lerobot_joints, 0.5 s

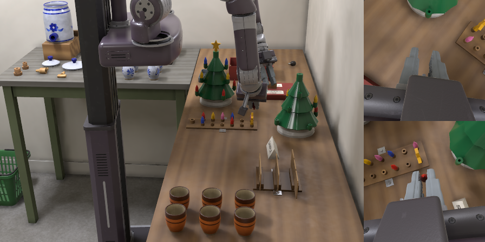R joints 17 32 67 73 -98 -43 9, 393 -131 129, 19 65 -73, 96 -27 1, 11. L joints 7 59 26 86 -89 -39 16, 486 103 117, 22 -60 -77, -94 -35 0, 20. Torso joints 913. Base. Camera 151 -1692 805, 0 91 -42, 100 -1 -3
{"right_j1.pos": 16.9, "right_j2.pos": 32.4, "right_j3.pos": 67.4, "right_j4.pos": 73.4, "right_j5.pos": -98.0, "right_j6.pos": -43.2, "right_j7.pos": 9.2, "right_grip.pos": 12, "left_j1.pos": 7.3, "left_j2.pos": 58.5, "left_j3.pos": 25.8, "left_j4.pos": 85.8, "left_j5.pos": -88.9, "left_j6.pos": -38.5, "left_j7.pos": 15.7, "left_grip.pos": 22, "t1.pos": 913.1, "forward.pos": 0.0, "left.pos": 0.0, "turn_left.pos": 0.0}

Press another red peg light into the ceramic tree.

{"right_j1.pos": 19.8, "right_j2.pos": 52.5, "right_j3.pos": 45.3, "right_j4.pos": 59.1, "right_j5.pos": -115.6, "right_j6.pos": -48.4, "right_j7.pos": 30.6, "right_grip.pos": 0, "left_j1.pos": 7.3, "left_j2.pos": 58.5, "left_j3.pos": 25.9, "left_j4.pos": 85.9, "left_j5.pos": -88.8, "left_j6.pos": -38.5, "left_j7.pos": 15.6, "left_grip.pos": 22, "t1.pos": 913.1, "forward.pos": -0.2, "left.pos": 0.0, "turn_left.pos": 0.0}
